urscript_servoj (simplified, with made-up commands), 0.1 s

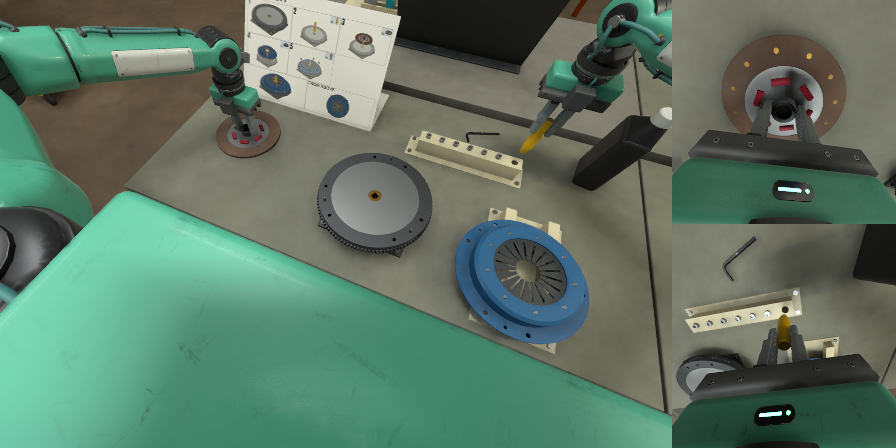R joints 94 31 -96 77 -85 86 -135, 702 -192 974, 0 1 -100, 0 -100 -1, 18. L joints 89 69 -107 93 89 -72 24, 565 490 843, -1 -1 -100, 0 -100 1, 35. Torso joints 619. Base. Camera 115 27 1391, 43 19 -88, 40 -92 0
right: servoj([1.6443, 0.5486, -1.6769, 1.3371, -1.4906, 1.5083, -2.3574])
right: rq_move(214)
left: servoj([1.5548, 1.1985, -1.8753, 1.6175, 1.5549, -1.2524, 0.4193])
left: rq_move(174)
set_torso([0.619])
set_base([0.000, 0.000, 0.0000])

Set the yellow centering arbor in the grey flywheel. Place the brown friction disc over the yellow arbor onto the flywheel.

right: servoj([1.6525, 0.5423, -1.6716, 1.3820, -1.4875, 1.5170, -2.3065])
right: rq_move(234)
left: rq_move(208)
set_base([0.000, 0.000, -0.0001])
